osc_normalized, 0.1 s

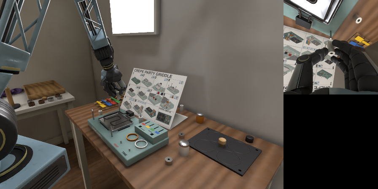R 701 14 166, 41 0 -91, 6 100 3, 15, tips 0 -19 175, 30 12 176, 0 20 179, -30 11 177. Base. Camera -105 -478 484, 87 36 -34, 38 -93 -3

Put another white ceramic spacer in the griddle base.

[0.002, -0.003, -0.041, 0.044, 0.003, 0.000, 0.99, 0.000, 0.000, 0.000, 0.000, 0.000, 0.000, 0.000, 0.000, 0.000, 0.000, 0.000, 0.000, 0.000, 0.000, 0.000]
